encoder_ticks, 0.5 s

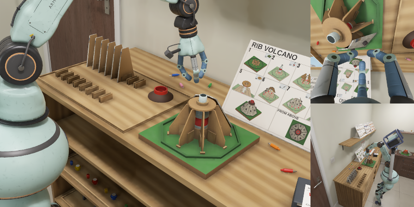R joints 22 24 98 -7 41 -66, 490 -231 1003, 12 -18 -98, 66 75 -6, 27, tips 0 -21 146, 19 11 147, -18 11 146. Torso joints 287. Base. Camera -461 -985 1567, 62 62 -49, 71 -70 3
2296,2320,3168,1969,2511,1299,27,0,-21,146,19,11,147,-18,11,146,287,0,0,2048

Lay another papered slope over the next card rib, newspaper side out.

2129,2276,3210,1948,2520,1349,26,0,-21,147,19,11,147,-18,11,146,287,0,0,2048
